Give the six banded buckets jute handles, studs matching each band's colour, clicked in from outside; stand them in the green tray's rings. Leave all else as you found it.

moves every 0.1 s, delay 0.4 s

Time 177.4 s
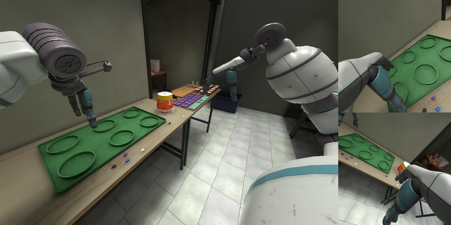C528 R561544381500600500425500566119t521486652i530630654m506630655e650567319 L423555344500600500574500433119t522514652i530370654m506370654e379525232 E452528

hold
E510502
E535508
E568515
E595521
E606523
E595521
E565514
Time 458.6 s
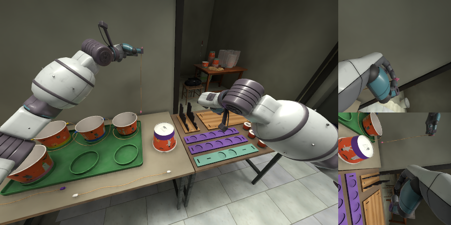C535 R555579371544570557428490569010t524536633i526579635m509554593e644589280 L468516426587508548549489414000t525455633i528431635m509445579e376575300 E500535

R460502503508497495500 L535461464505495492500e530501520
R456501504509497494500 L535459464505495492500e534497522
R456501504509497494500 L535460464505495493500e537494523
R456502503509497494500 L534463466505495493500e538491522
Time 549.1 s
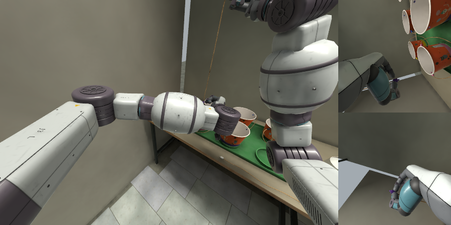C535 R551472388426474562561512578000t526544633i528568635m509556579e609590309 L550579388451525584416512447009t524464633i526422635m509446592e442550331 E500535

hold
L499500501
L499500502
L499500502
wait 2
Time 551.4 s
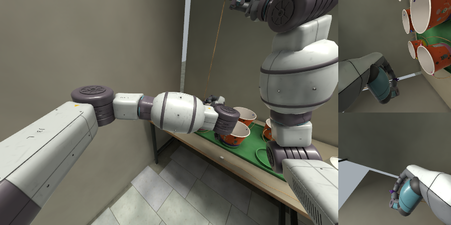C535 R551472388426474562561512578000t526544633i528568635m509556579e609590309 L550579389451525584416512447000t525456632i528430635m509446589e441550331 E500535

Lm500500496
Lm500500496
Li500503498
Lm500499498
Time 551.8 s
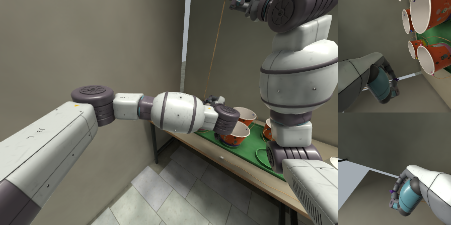C535 R551472388426474562561512578000t526544633i528568635m509556579e609590309 L550579389451525584416512447000t525456633i527431635m509446584e441550331 E500535

hold
hold
Lt500498499i500502499
Lt500501500i500500501m500501500
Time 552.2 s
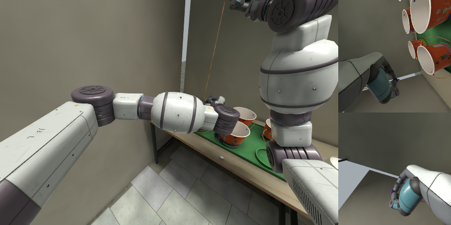C535 R551472388426474562561512578000t526544633i528568635m509556579e609590309 L550579389451525584416512447000t524456633i527430636m509446580e441550331 E500535

Li500499500
hold
Lt500502500i500498499
Lt500505500i499494500m500500506
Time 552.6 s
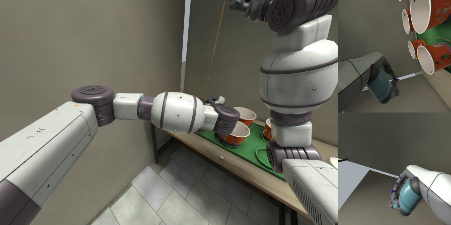C535 R551472388426474562561512578000t526544633i528568635m509556579e609590309 L550579389451525584416512447000t524456633i527430636m509445580e441550331 E500535

Lt500508500i499491500m500500507
Lt500505500m500501509
Rt500508496 Lm500500508
hold
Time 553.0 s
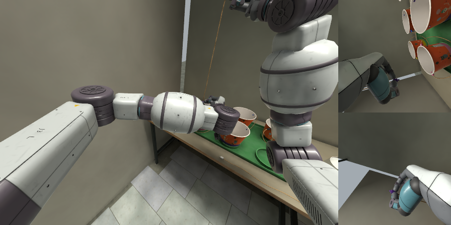C535 R551472388426474562561512578000t526544633i528568635m509556579e609590309 L550579389451525584416512447001t524458633i527428635m509446581e441550331 E500535

hold
hold
Lm500499501
hold
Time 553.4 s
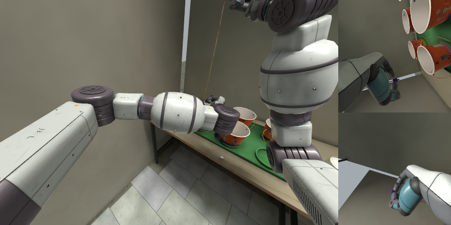C535 R551472388426474562561512578000t526544633i528568635m509556579e609590309 L550579389451525584416512447009t524463633i526420636m509446591e441550331 E500535

hold
hold
hold
L500500502
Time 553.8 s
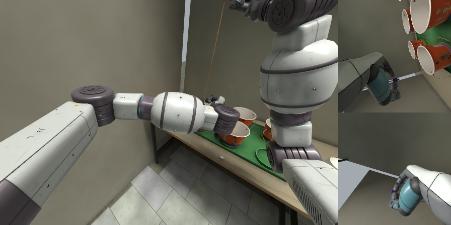C535 R551472388426474562561512578000t526544633i528568635m509556579e609590309 L550579389451525584416512447010t524464633i526420636m509446593e441550331 E500535

L499500504
hold
hold
hold
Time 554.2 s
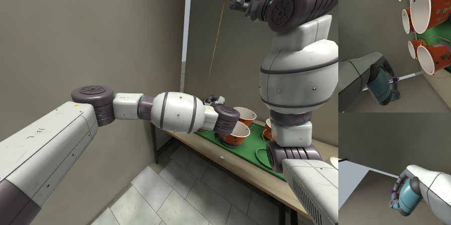C535 R551472388426474562561512578000t526544633i528568635m509556579e609590309 L550579389451525584416512447010t524464633i526420636m509445593e441550331 E500535

L501500499t500499501i500502500
L502500499t500495501i501505500
Lt500495500
Li501505500
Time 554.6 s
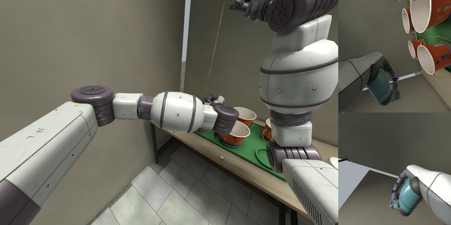C535 R551472388426474562561512578000t526544633i528568635m509556579e609590309 L550579390451525584416512447010t524464633i526420636m509445593e441551331 E500535

Lt500497500i500505500
Lt500498500i500505500
Lt500497500i500505500
Lt500500499i500501499
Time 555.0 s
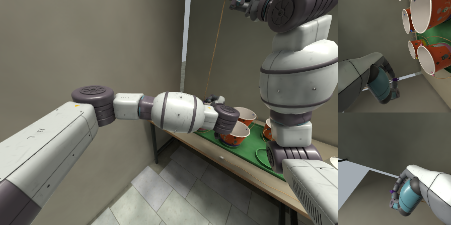C535 R551472388426474562561512578000t526544633i528568635m509556579e609590309 L550579390451525584416512447003t524459633i527425636m509445593e441551331 E500535

Lt501497497i501504497m500500498
Lt501493496i502507495m500501496
Lt501492496
Lt501492497i501508497m500500496
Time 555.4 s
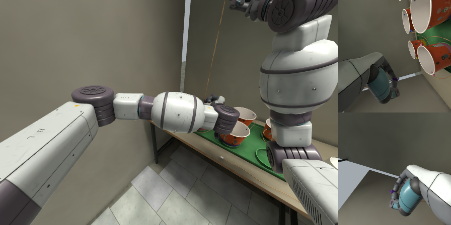C535 R551472388426474562561512578000t526544633i528568635m509556579e609590309 L550579390451525584416512447000t524458634i527429636m509445593e441551331 E500535

Lm500500496
Lm500500496
Lt501492497m500500496
Lt501494498i501506497
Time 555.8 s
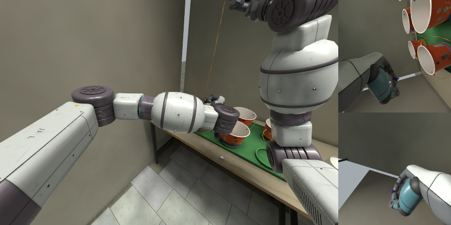C535 R551472388426474562561512578000t526544633i528568635m509556579e609590309 L550579390451525584416512447000t524457632i528430634m509446589e441551331 E500535

Lt500498499i500502499m500500501
Lt500501500i500499500m500500503
hold
Lt500501500i500499500m500500501
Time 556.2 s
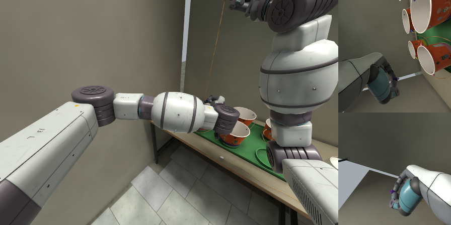C535 R551472388426474562561512578000t526544633i528568635m509556579e609590309 L550579390451525584416512447000t524457632i527431635m509446584e441551331 E500535

hold
Lt500503499i499497499
Lt501507500i499491499m500500502
Lt501507500m500500504
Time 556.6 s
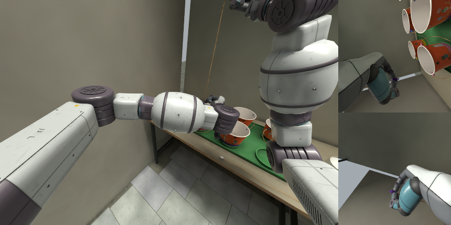C535 R551472388426474562561512578000t526544633i528568635m509556579e609590309 L550579390451525584416512447001t524458633i527429635m509446587e441551331 E500535

Lt500504501i499494500m500500505
Lt500500501
Lt500498501i500500501m500500503
L501499499t500498500
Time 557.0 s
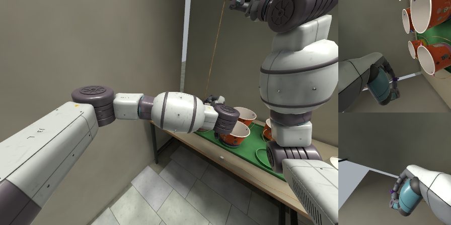C535 R551472388426474562561512578000t526544633i528568635m509556579e609590309 L550579390451525584416512447010t525464632i526422635m509446588e441551331 E500535

L502498491
L504497482499500500500e504498500
L506496475e507498500
L507495472e509497501
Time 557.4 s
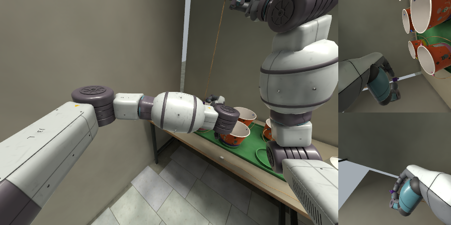C535 R551472388426474562561512578000t526544633i528568635m509556579e609590309 L550579390451525584416512447010t524464633i526420635m509446593e442551331 E500535

L505498481e507499501
Le505500500
hold
hold
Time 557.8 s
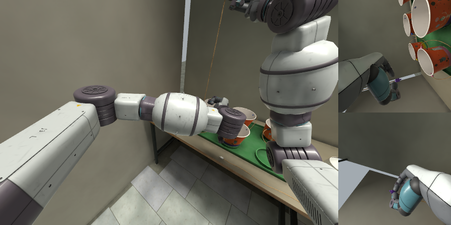C535 R551473388426474562561512578000t526544633i528568635m509556579e609590309 L553577380452526584416512447010t524463633i526420636m509446593e444550331 E500535

hold
hold
L499501504
L498502509
